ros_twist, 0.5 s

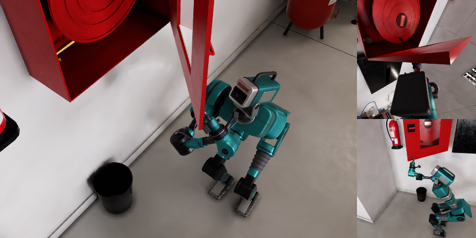R 410 -49 1240, 0 -73 69, 53 58 61, 40. Camera 1197 441 2354, -49 -37 -79, -61 79 1

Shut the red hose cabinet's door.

twist: {linear: {x: 0.156, y: -0.170, z: 0.003}, angular: {x: -0.02, y: 0.10, z: -0.03}}
gripper: {position: 0.040}
